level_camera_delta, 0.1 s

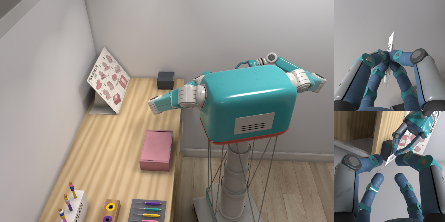R 392 1141 1722, -91 41 -1, -35 -75 56, 27, tips 0 -21 123, 20 0 123, 0 20 123, -20 0 123. L 230 1180 1763, 43 32 85, 66 53 -53, 2, tips 0 9 121, 4 0 122, 0 -7 123, -6 0 123. Base. Camera 2196, -3 64 77, 100 5 0

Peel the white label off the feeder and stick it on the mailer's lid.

R500499499500500500501t500500500i500500500m500500500r500500500 L500499499500500500498t500491495i477498482m500521485r524498482 B497497527
